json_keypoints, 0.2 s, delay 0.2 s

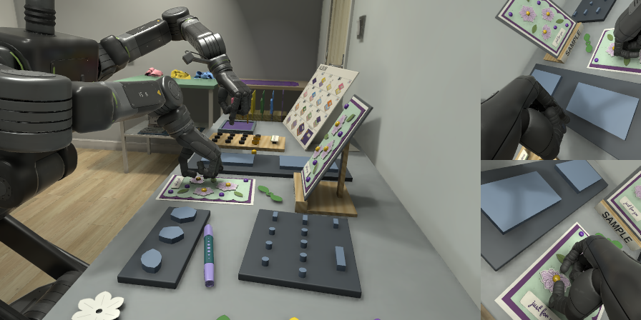R 456 -64 9, -14 4 -99, 94 33 -12, 6, tips 18 32 106, 18 62 108, 7 43 74, -10 40 66, -21 40 59. L 503 138 113, 0 -1 -100, -82 57 0, 0, tips 21 -44 80, 18 -46 124, 7 -44 75, -10 -40 66, -22 -39 60. Base. Camera 644 -815 325, -11 94 -32, 99 13 3
{"right": {"points": [472.3, -68.3, 128.2, 443.7, -67.9, 11.0, 467.8, -59.3, 7.9], "thumb": [17.8, 31.6, 106.1], "index": [17.8, 61.7, 108.0], "middle": [6.6, 42.9, 73.8], "ring": [-9.8, 40.1, 66.1], "little": [-21.1, 39.6, 59.3]}, "left": {"points": [502.7, 138.4, 232.9, 494.8, 143.5, 112.8, 511.2, 132.1, 112.9], "thumb": [20.7, -44.0, 80.4], "index": [17.7, -45.6, 123.7], "middle": [6.7, -43.6, 74.8], "ring": [-9.9, -39.9, 66.3], "little": [-22.4, -38.6, 59.7]}, "base": [0.0, 0.0, 0.000]}

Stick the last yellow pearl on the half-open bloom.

{"right": {"points": [473.7, -66.1, 126.8, 446.2, -65.9, 9.3, 470.7, -58.7, 6.4], "thumb": [17.8, 31.3, 106.0], "index": [17.6, 61.5, 107.9], "middle": [6.6, 43.0, 74.1], "little": [-20.9, 39.5, 59.3]}, "left": {"points": [502.8, 138.3, 232.8, 494.8, 143.5, 112.8, 511.2, 132.0, 112.8], "thumb": [20.7, -44.5, 80.5], "index": [17.3, -47.6, 124.3], "middle": [6.7, -43.7, 74.9], "ring": [-9.9, -39.8, 66.3], "little": [-22.4, -38.3, 59.5]}, "base": [0.0, 0.2, 0.000]}
